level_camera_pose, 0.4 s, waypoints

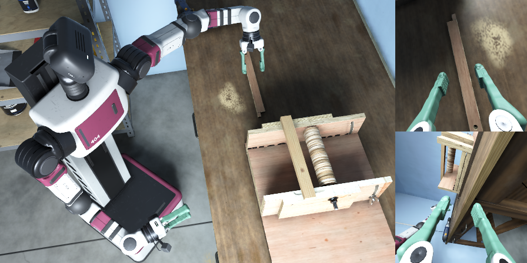R -113 1380 490, 86 0 52, 0 100 0, 46. L 155 1340 1074, 7 86 -51, -99 0 -15, 56. Camera 1407, -4 86 51, 100 5 0
R472845373586500552500600500046 L539835518507586449401500485056

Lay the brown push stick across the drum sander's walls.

R472851373 L539841518
